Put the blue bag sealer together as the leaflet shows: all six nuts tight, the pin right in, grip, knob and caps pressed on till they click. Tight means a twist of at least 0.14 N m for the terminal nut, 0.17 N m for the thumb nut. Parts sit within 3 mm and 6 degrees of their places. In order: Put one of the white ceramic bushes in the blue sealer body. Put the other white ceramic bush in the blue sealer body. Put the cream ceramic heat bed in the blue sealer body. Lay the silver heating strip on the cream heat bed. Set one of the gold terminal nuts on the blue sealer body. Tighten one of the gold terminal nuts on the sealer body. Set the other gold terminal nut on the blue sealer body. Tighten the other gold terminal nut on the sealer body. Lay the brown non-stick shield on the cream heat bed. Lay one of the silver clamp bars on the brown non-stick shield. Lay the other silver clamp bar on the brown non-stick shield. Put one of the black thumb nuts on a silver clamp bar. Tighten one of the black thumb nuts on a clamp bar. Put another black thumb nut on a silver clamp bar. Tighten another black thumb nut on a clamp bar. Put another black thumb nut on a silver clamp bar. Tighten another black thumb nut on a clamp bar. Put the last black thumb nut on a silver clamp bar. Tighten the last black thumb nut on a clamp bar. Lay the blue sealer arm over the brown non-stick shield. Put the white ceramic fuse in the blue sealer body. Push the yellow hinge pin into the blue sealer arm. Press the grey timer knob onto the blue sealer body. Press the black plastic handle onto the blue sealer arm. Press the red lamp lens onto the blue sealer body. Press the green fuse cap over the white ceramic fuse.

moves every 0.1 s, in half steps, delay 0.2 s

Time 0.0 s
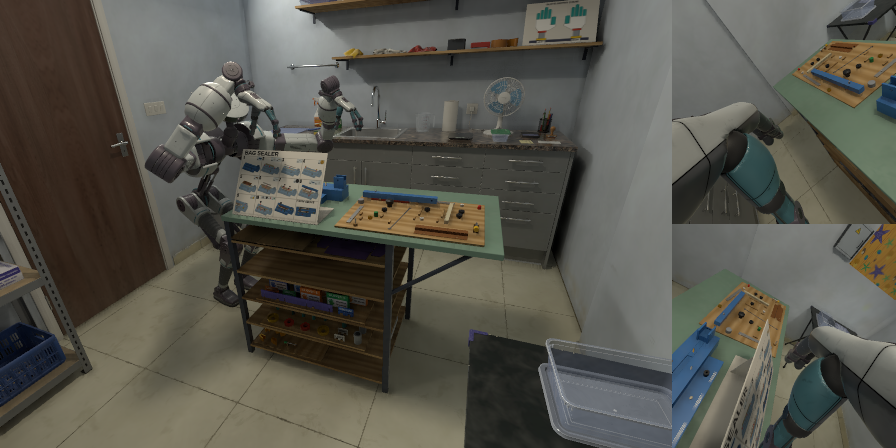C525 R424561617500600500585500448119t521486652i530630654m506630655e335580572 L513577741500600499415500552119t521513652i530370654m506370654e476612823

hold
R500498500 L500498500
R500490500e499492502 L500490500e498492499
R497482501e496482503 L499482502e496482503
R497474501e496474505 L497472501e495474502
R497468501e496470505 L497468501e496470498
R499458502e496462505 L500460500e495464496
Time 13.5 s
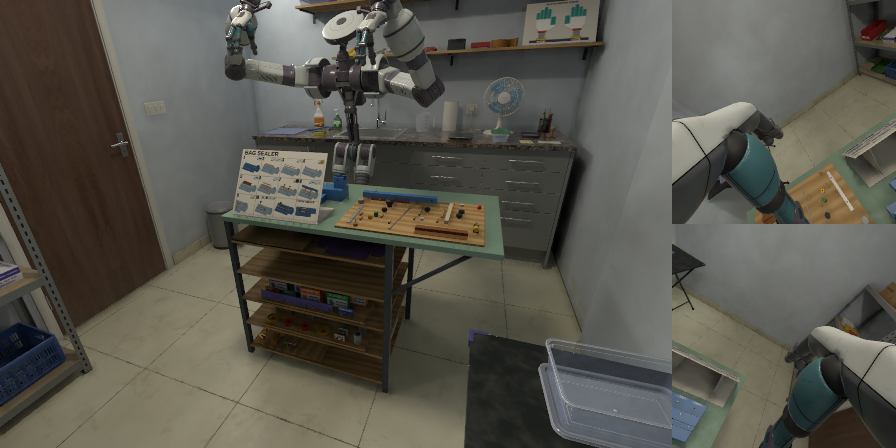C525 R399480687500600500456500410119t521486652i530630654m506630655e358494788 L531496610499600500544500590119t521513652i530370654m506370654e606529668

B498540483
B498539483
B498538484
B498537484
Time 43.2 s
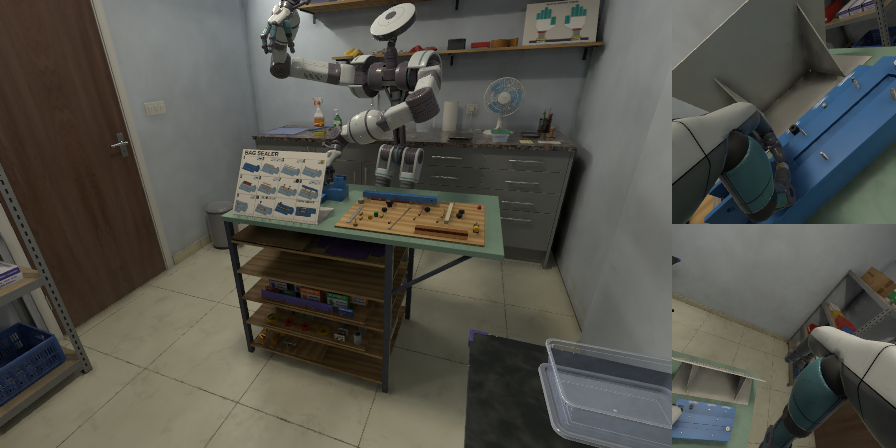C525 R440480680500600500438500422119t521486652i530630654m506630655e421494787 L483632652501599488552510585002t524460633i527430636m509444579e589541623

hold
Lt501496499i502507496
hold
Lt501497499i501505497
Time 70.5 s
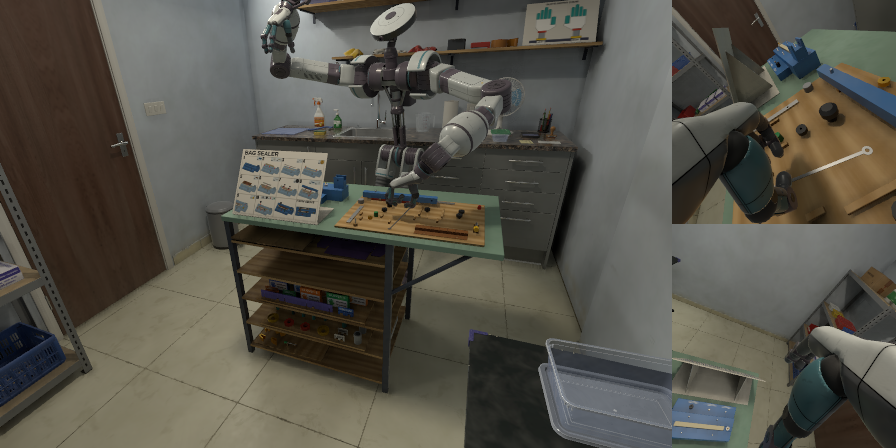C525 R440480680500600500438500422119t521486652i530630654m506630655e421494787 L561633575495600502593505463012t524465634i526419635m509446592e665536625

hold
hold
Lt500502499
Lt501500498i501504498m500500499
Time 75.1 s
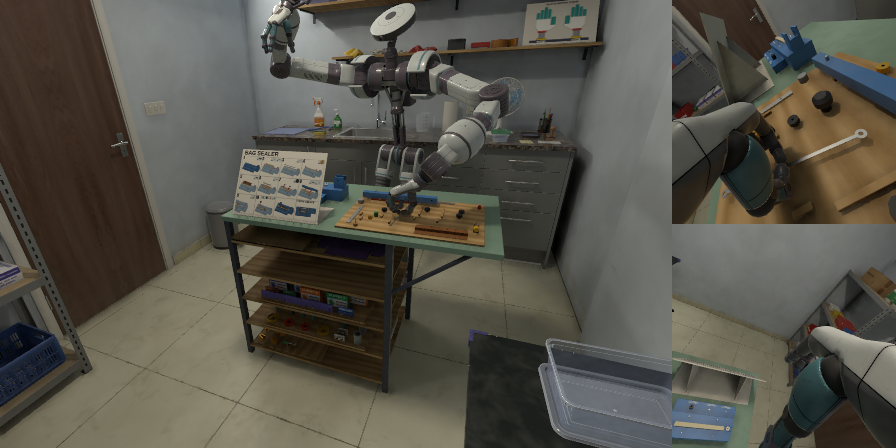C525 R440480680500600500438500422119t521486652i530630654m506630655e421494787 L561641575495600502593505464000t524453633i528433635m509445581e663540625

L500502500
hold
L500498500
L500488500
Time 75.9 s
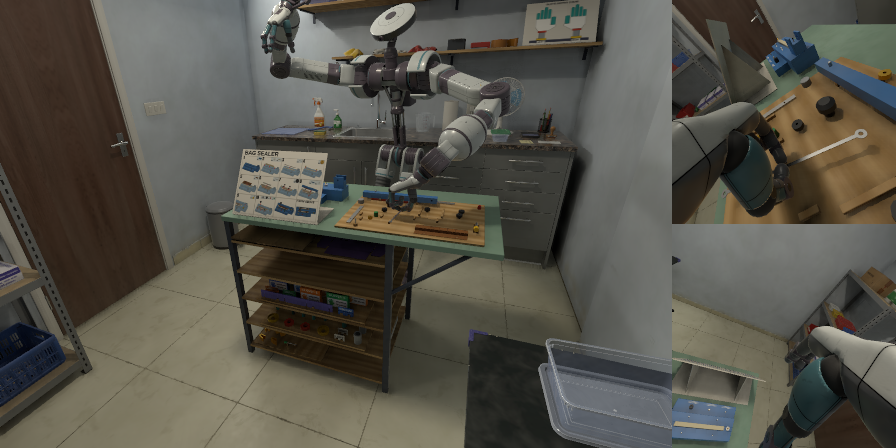C525 R440480680500600500438500422119t521486652i530630654m506630655e421494787 L561637575495600502593505464000t524453633i528433635m509445581e664539626

L446470529500478500500
L422476540500470500500
L410482547500466500500e483474489
L406484550499464502500e472468484
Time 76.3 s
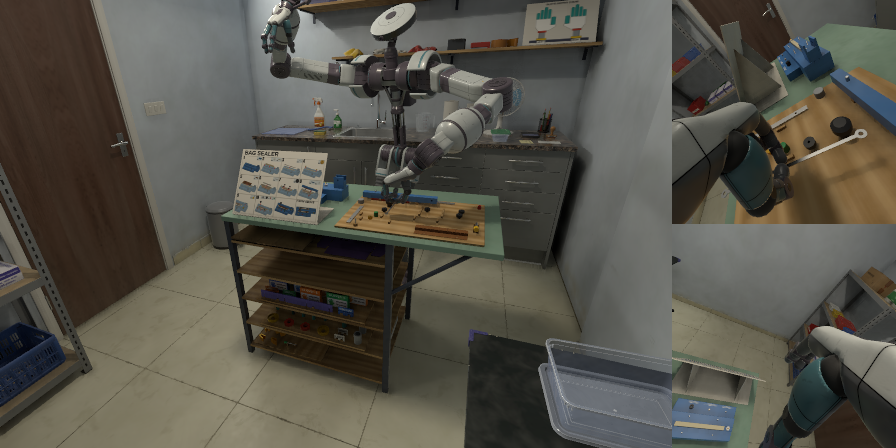C525 R440480680500600500438500422119t521486652i530630654m506630655e421494787 L553630579495600501597505475000t524453633i528433635m509445581e666534625

L408484546499464502500e464466482
L418488544499468502500e460466482
L427488540499472502500
L433490536499472502500
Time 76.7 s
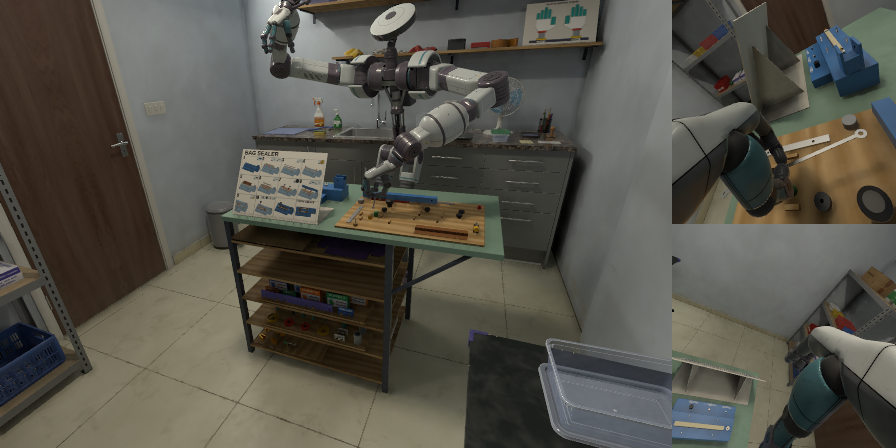C525 R440480680500600500438500422119t521486652i530630654m506630655e421494787 L534626589496600501600504501000t524453633i528433635m509445581e660528622

L434492539500472500500e459500489
L435492542500474500500e471532495
L433490545498472499500e472550498
L426488551498466499500
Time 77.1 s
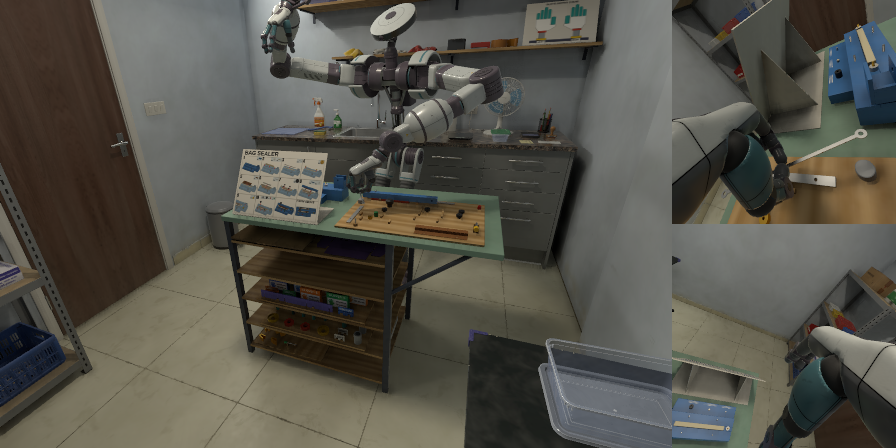C525 R440480680500600500438500422119t521486652i530630654m506630655e421494787 L519624598496600500598504521000t524453633i528433635m509445581e650524619

L416484557497462501500
L415486565499462502500
L417486569500462500500e418536495
L421486570498462499500e408530497
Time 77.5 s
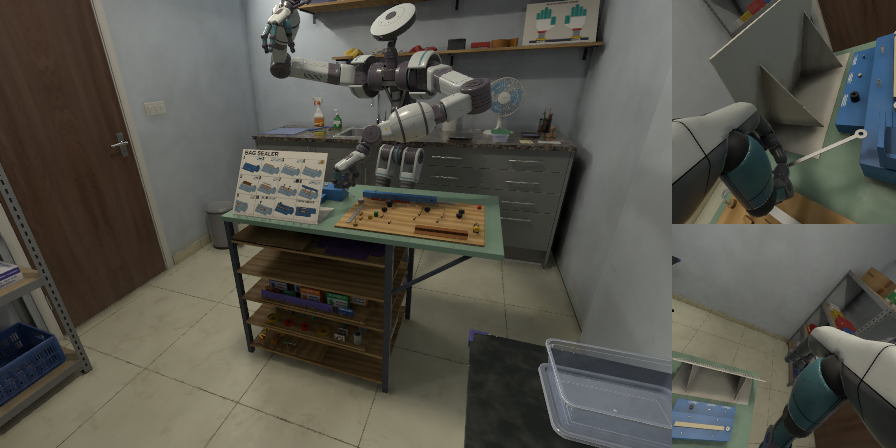C525 R440480680500600500438500422119t521486652i530630654m506630655e421494787 L504622609496600499590504544000t524453633i528433635m509445581e641534618

L424486574498462499500e399528502
L428490578501462498500e392530507
L429488581501462498500e386526511
L432488585499462497500e379526519
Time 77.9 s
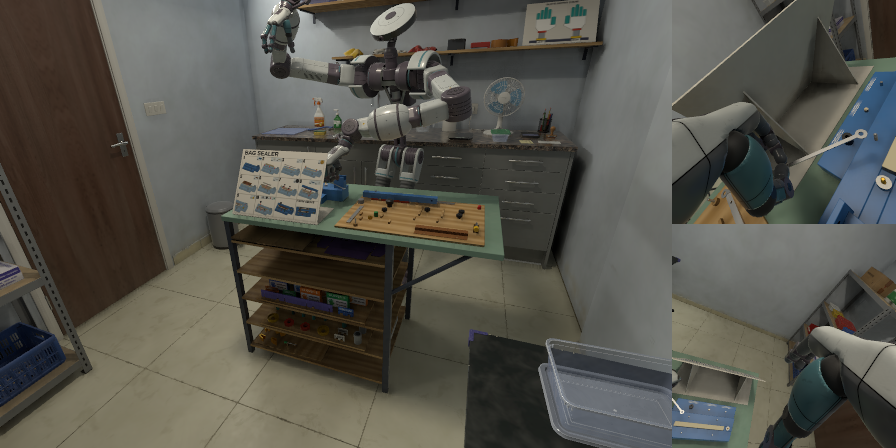C525 R440480680500600500438500422119t521486652i530630654m506630655e421494787 L487619624497600499574503567000t524453633i528433635m509445581e622541618

L434488585500462496500e376526526
L434486585500462496500e374522534
L435490586502462496500e371520541
L434492585502462496500e368506547
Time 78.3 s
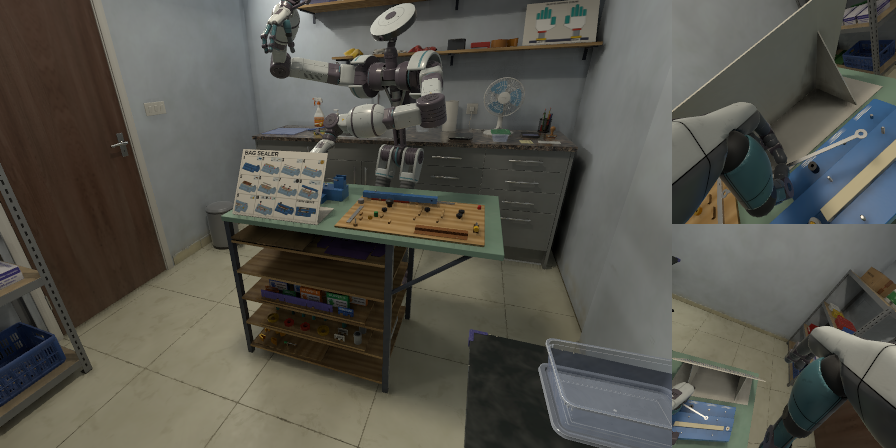C525 R440480680500600500438500422119t521486652i530630654m506630655e421494787 L473616642498600499552502585000t524453633i528433635m509445581e598546622

L441510580500466496500e379510552
L450538565500472496500e405528553
L467560544499480497500e437540547
L487556522
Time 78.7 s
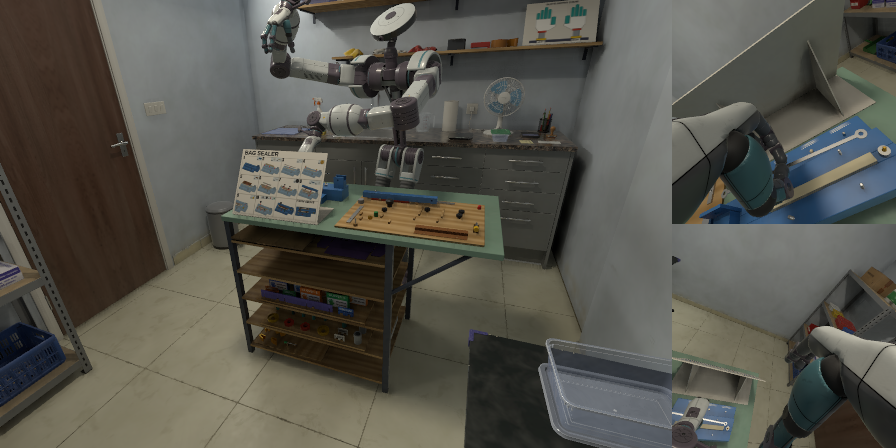C525 R440480680500600500438500422119t521486652i530630654m506630655e421494787 L460616659499600500529500596000t524453633i528433635m509445581e572549631

L497536505500498500500
L502518501
hold
hold
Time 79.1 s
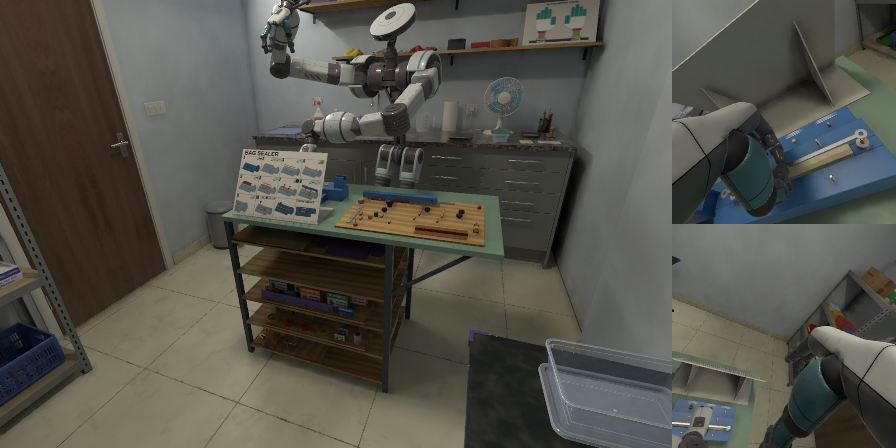C525 R440480680500600500438500422119t521486652i530630654m506630655e421494787 L456626663500600500522500598000t524453633i528433635m509445581e564556638

hold
hold
L501502498501502498500
L501506498
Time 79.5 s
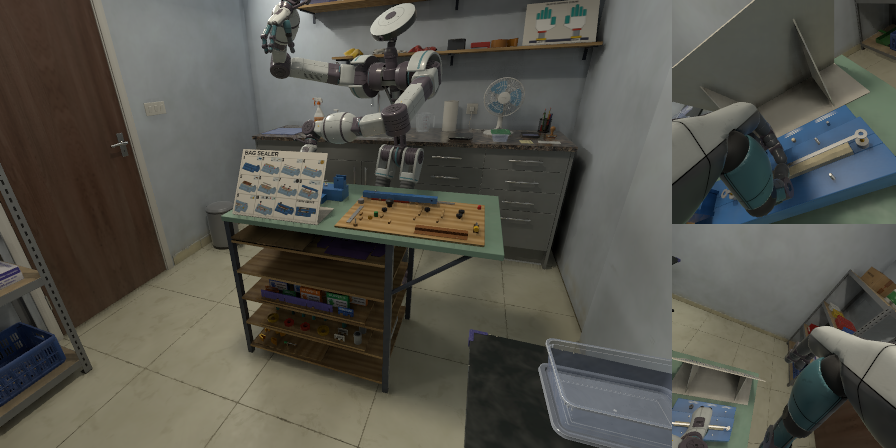C525 R440480680500600500438500422119t521486652i530630654m506630655e421494787 L456627663500600500522500597000t524453633i528433635m509445581e564557638

L501508498500502500500
L500510500
L500510500
L499512502
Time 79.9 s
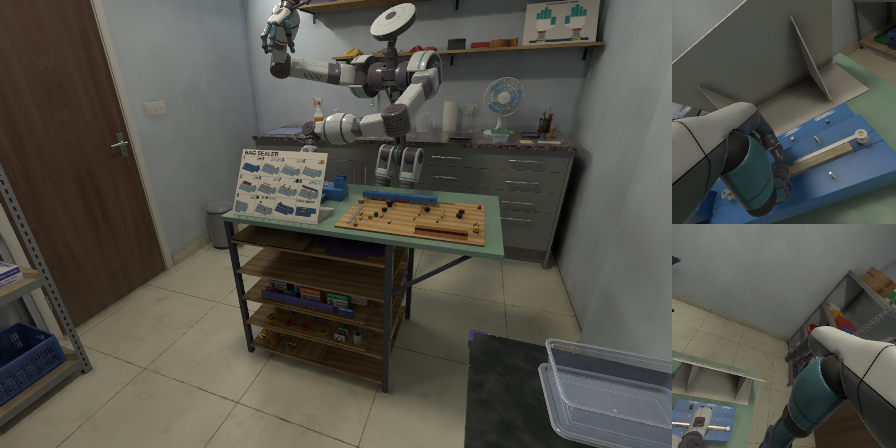C525 R440480680500600500438500422119t521486652i530630654m506630655e421494787 L457628663501600500524500597000t524453633i528433635m509445581e565557638

L500512500
L500510500
hold
hold
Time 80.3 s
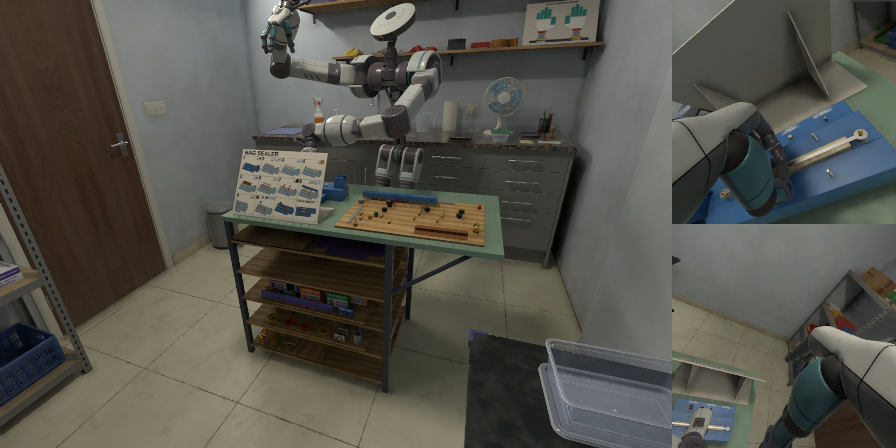C525 R440480680500600500438500422119t521486652i530630654m506630655e421494787 L457630663501600500524500597000t524453633i528433635m509445581e565558639

Lt500497499
Lt500499499i500501499
Lt500501500i500499500
hold
